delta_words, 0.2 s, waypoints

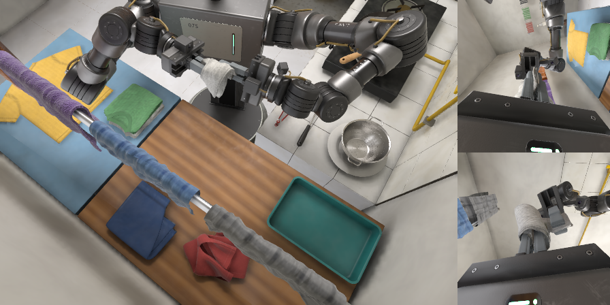R -40 539 425, 81 0 -58, 56 26 79, 4. L -19 558 461, -89 0 46, -21 89 -41, 4. Base. Camera 1751, -1 93 38, 100 1 0

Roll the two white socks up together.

R near 1 tipnear 8 tipleft 5 close 4 L left 1 down 4 near 1 tipaway 1 close 4 B500500500
